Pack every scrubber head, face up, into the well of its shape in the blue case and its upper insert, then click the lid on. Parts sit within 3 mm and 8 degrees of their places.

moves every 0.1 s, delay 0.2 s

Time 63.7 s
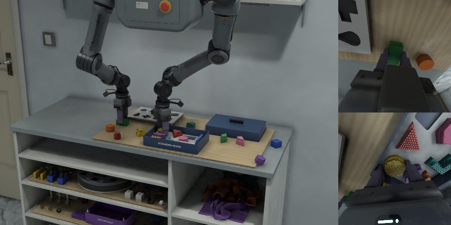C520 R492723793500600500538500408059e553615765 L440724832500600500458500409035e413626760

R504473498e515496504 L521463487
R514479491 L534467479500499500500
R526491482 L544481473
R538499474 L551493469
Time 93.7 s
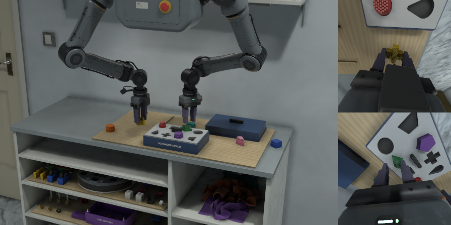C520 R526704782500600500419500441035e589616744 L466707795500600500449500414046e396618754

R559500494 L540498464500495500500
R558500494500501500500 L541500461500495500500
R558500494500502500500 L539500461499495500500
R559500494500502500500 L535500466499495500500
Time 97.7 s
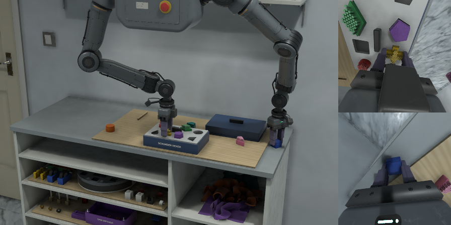C520 R626727771500600500415500447037e617598726 L497713767500600500461500408045e413626768

hold
hold
hold
hold
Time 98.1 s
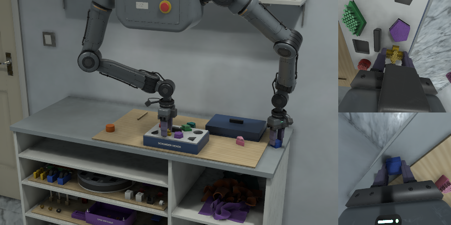C520 R626727771500600500415500447037e617598726 L497713767500600500461500408045e413626768

R500494500 L500494500
R500483500 L500484500
R495468501500499500500 L497478502500500500514
R485454502e520471482 L491478506
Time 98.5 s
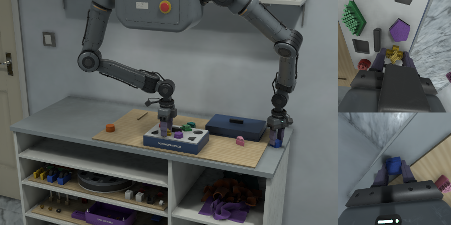C520 R626726771500600500415500447037e618597725 L497713767500600500461500408049e412626768

R469451505500497500500 L479485513
R453458507500495500500 L466493522
R441473508500494501500 L455499528
R436489509500493501500 L450501531
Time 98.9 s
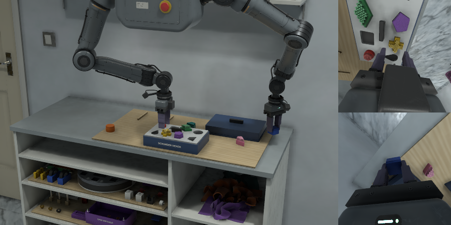C520 R616705773501600500417501444037e626585717 L491704771500600500461500408054e402622763

R436498510499491500500 L449500532
R436500510499489500500 L448500533
R437500509500487500500e483521526 L449501533
R437501508500486500500e481521528 L450500533
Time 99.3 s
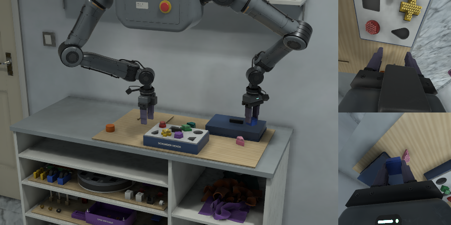C520 R589700776500600500424500435037e622592723 L468704785500600500461500408063e390615754

R438500510500487500500 L449501533500499500500
R438500510500487500500 L449504533
R438500510500488500500 L452512531
R438500509500489500500 L458524526
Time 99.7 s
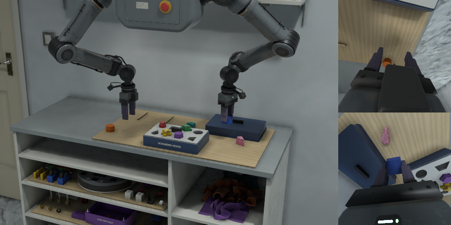C520 R564700780500600500437500422037e615600733 L448704797501600500462500408063e386611752

R438500509500490500500 L468526520
R438500509500492500500e456517532 L480519513
R440500509499493500500 L489511507
R443500509500494500500
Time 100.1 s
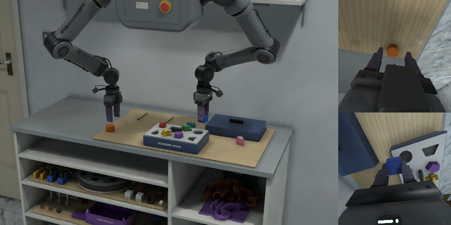C520 R533701784500600500453500412037e593612749 L429713809500600499462500408063e381608759

R451503506500496500500
R465508504500497500500
R479513503 L501500500
R491517502500499501500
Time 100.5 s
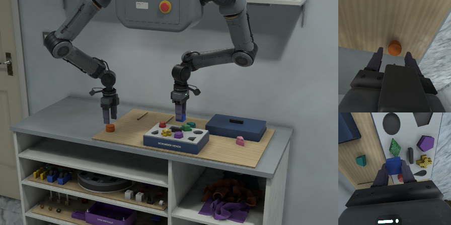C520 R511701787500600500460500408037e578615757 L427715811500600500462500408063e381608760

R498516500
R500511500
R500506500
hold
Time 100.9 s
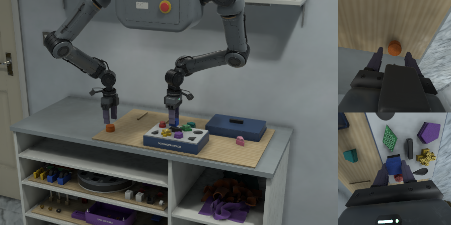C520 R506708788500600500462500408037e572616758 L427715811500600500462500407063e381608760

hold
hold
hold
hold
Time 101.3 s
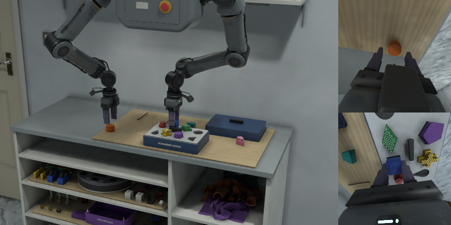C520 R506709788500600500462500408037e572617758 L427715811500600500462500407063e381608760

hold
hold
R500502500 L499505500
R500504500 L498510500
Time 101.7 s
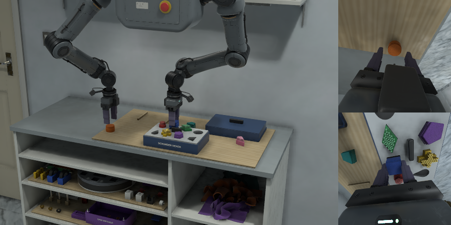C520 R506709788500600500462500408037e572617758 L427715811500600500462500407063e381608760

R499504500 L499514499
R499502500 L499516500
R500501500 L500515500
R500502500 L500511501500500500460
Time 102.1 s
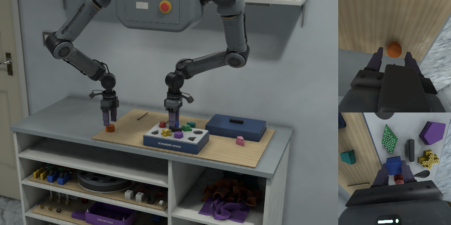C520 R505711788500600500462500408037e572617758 L427720810500600500462500407063e383610761

R500502500 L500507500500500500460
R500503500 L500503500500500500460
R500504500
R500504500 L500500500500500500460
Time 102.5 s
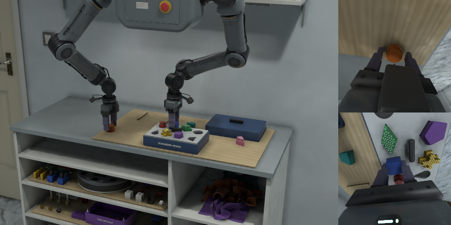C520 R505712788500600500462500408037e572617758 L426725811500600500462500408057e384611762

R500503500 L500500500500500500490
R500503500 L500500500500500500490
L500500500500500500490
hold
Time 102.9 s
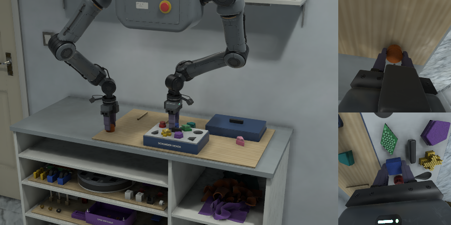C520 R506713788500600500462500408037e571617758 L427725811500600499462500408043e384611762

hold
hold
hold
R500501500500500500510
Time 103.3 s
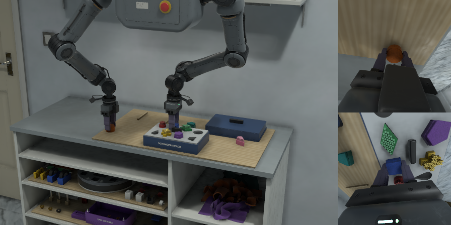C520 R505714788500600500462500408037e571617758 L427725811500600499462500408043e384611762

R500501500500500500504
hold
R500500500
R500494500 L500494500
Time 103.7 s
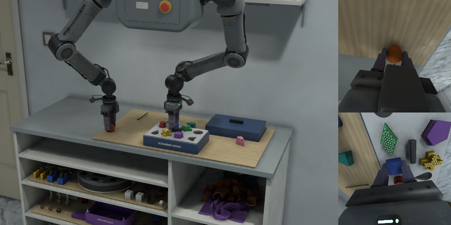C520 R506714788500600500462500408042e571617758 L427725811500600499462500408043e384611762

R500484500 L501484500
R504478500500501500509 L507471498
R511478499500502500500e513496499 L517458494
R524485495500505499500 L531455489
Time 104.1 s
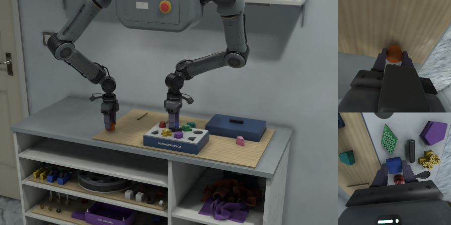C520 R506710788500600500462500408041e572617758 L427721811500600500462500408043e383610761

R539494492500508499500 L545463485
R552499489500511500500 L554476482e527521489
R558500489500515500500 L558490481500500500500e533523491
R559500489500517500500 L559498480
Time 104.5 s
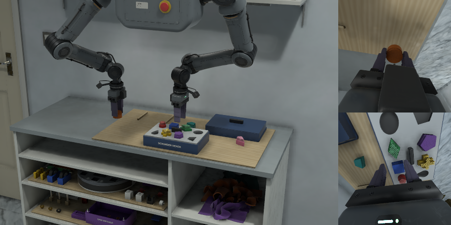C520 R516704786500600500455500411050e582615754 L439703806500600500462500408045e383610757

R558500489500519500500 L558500481500500500490
R559500489500520500500 L557500481500500500490
R559501489500519500500 L556500481500500500490
R559502488500517500500e532477471 L557500480
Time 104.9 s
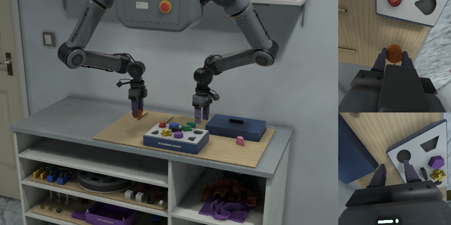C520 R545703781500600500431500428050e605608737 L468701797500600500462500408043e400621756

R558503489500514500500 L557499481
R553510491500511500500 L556499481
R544522492500509500500 L556500481
R531525493500507500500 L556500481
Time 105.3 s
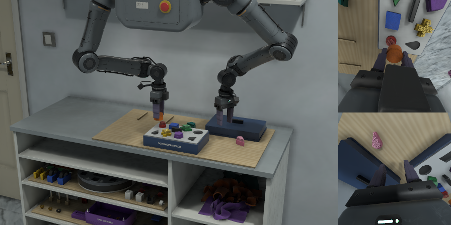C520 R568704777500600500416500445050e615601727 L491701790500600500462500408043e411625761

R518518496500504500500 L556499481500500499500
R508510499 L553499482
L547500484
R500501500 L538503487
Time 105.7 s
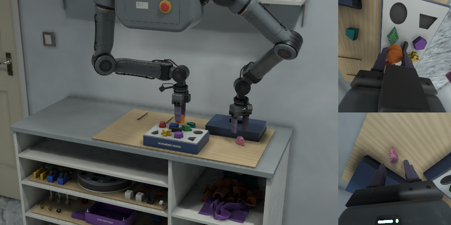C520 R583714774500600500411500455050e617599723 L519701780500600500462500408043e435630769

L525509491
L514515496
L505517499
L501515500
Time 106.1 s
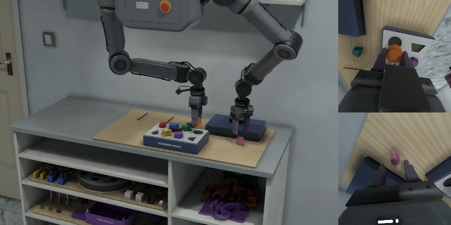C520 R583714774500600500411500454050e617599723 L533704775500600500462500408043e447629772

L500510500
L500505499
hold
hold
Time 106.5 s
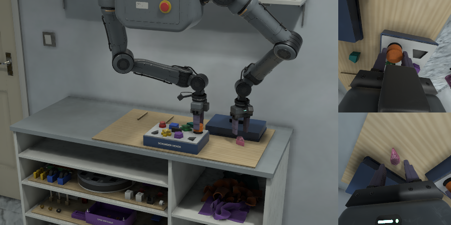C520 R583714774500600500411500454050e617599723 L534709775500600500462500408043e449629774

hold
hold
hold
hold
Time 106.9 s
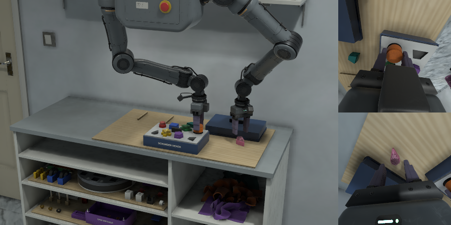C520 R583714774500600500411500454050e617599723 L534709775501600500462500408043e448629774

hold
R499506499 L500502500
R498513499 L501504500
R498517499500499500500 L501504500
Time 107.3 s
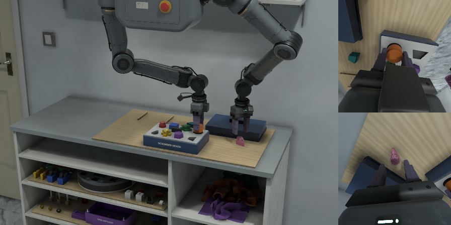C520 R583715774500600500411500454050e616600723 L534710775501600500462500408043e449629774

R500517500 L500503500
R500515500
R500511500500500500460 L500501501
R500506500501500500460 L501502500
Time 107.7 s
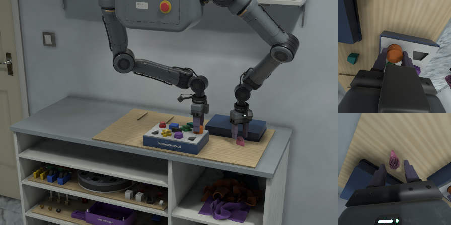C520 R583722773500600500411500454050e613603724 L534711775500600500462500408043e449628774

R501503500501500500460 L501503500
R501501499500500500500 L500504500
R500500500500500500460 L500504500
R500500501500500500468 L500504500
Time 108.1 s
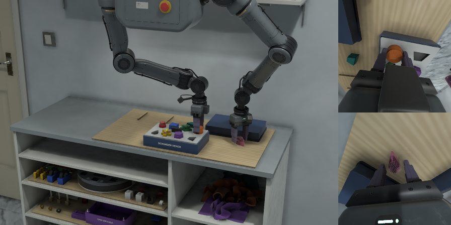C520 R583724773500600500411500454045e612604724 L534712775501600500462500408043e450628774

R500500500 L500503500
hold
hold
L499501500500500500510
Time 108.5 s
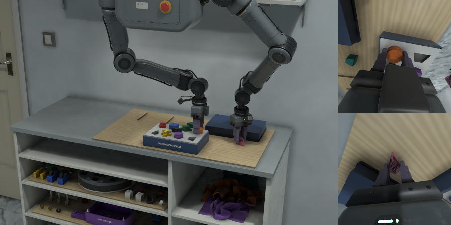C520 R583725773500600500411500454030e612604724 L534714775500600500462500408043e450628775

L499501500500500500505
hold
hold
hold
